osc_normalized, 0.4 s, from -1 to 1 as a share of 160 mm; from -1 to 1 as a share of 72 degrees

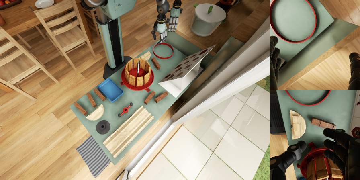R 438 56 234, 6 0 -100, 100 4 6, 32, tips 0 -26 145, 23 24 147, 0 24 147, -23 24 146. L 384 303 215, 1 0 -100, -67 74 0, 126, tips 0 76 145, 23 -74 147, 0 -74 147, -23 -74 147. Base. Camera 863 -629 912, -31 33 -89, 70 71 2

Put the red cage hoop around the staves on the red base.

[0.000, 0.000, 0.000, 0.000, 0.000, 0.000, 0.49, 0.000, 0.000, 0.000, 0.000, 0.000, 0.000, 0.000, 0.000, 0.000, 0.000, 0.000, 0.000, 0.000, 0.000, 0.000, 0.000, 0.000, 0.000, -1.00, 0.000, 0.000, 0.000, 0.000, 0.000, 0.000, 0.000, 0.000, 0.000, 0.000, 0.000, 0.000, -0.107, 0.201, 0.000]
